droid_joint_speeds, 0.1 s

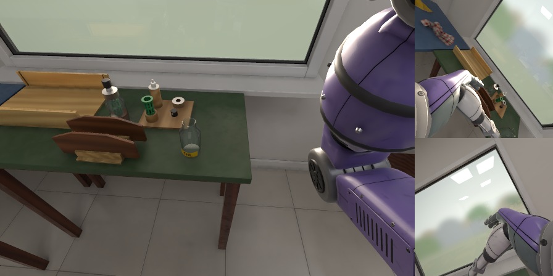R joints 81 14 -9 142 17 -101 79, 500 -104 470, 67 67 -32, 74 -56 38, 96, tips 15 -12 123, 21 106 124, 4 106 125, -13 107 122. L joints 20 53 54 128 88 -83 86, 412 343 330, 43 -83 -35, -77 -54 34, 96, tips 15 12 123, 21 -106 124, 4 -106 125, -13 -107 122. Torso joints 403. Base. Camera 173 -13 483, 68 -9 -72, -14 -99 0

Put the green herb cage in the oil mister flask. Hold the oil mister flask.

[0.01, 0.00, 0.01, 0.02, 0.01, -0.02, 0.00, 0.00, 0.000, 0.000, 0.000, 0.000, 0.000, 0.000, 0.000, 0.000, 0.000, 0.000, 0.000, 0.000, 0.00, -0.01, 0.02, 0.02, 0.01, -0.01, 0.01, 0.00, 0.000, 0.000, 0.000, 0.000, 0.000, 0.000, 0.000, 0.000, 0.000, 0.000, 0.000, 0.000, 0.000, 0.090, 0.086, -0.15]
